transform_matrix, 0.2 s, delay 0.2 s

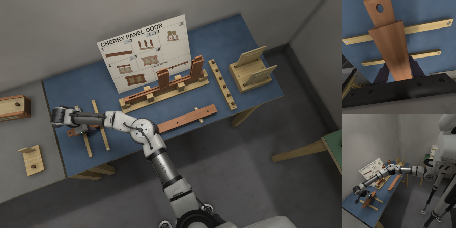R 793 287 66, 1 -26 -96, 100 7 -1, 50. Base. Camera 390 23 1228, 26 -10 -96, -35 -94 0
matrix: -0.073 0.997 0.007 0.793 0.962 0.072 -0.263 0.287 -0.263 -0.012 -0.965 0.066; gripper: 0.050
base: 0.000 0.000 0.000

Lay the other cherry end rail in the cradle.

matrix: -0.691 0.722 0.002 0.782 0.697 0.668 -0.261 0.276 -0.190 -0.179 -0.965 0.122; gripper: 0.040
